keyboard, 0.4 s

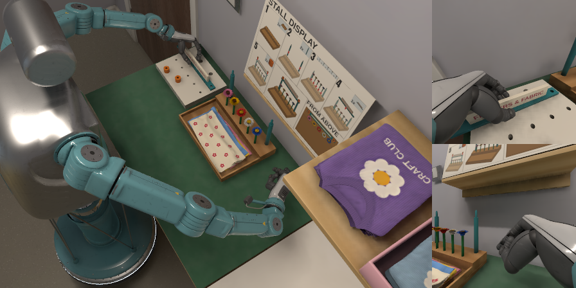R 221 1289 657, -14 56 82, 76 -48 45, 0, tips 21 44 80, 18 47 124, 6 44 75. L -73 1339 1194, 30 82 -48, -85 0 -53, 26, tips 15 -26 124, 21 -68 126, 4 -67 125. Base. Camera 1399, 1 86 51, 100 -2 0

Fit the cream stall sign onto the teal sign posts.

L> d2 w1 x13 thumb 0 -8 0 index 0 9 0 middle 0 7 0
